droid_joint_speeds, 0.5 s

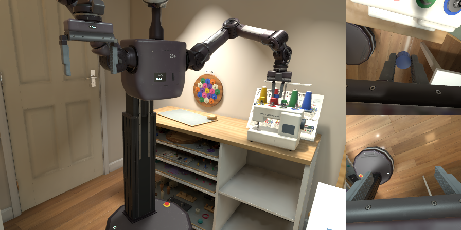R joints -2 143 5 96 -84 53 103, 399 -433 1201, 0 0 -100, 0 -100 0, 110. L joints -7 128 -6 97 -70 35 38, 405 512 1058, 0 0 -100, 91 41 0, 25. Torso joints 717. Base. Camera 1029 -652 1251, -76 60 -25, 61 79 3

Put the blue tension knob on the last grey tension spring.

[0.00, 0.00, 0.00, 0.00, 0.00, 0.00, 0.00, 0.00, -0.15, -0.02, 0.03, -0.22, 0.00, 0.03, 0.13, 0.79, 0.000, 0.000, 0.000, 0.000]
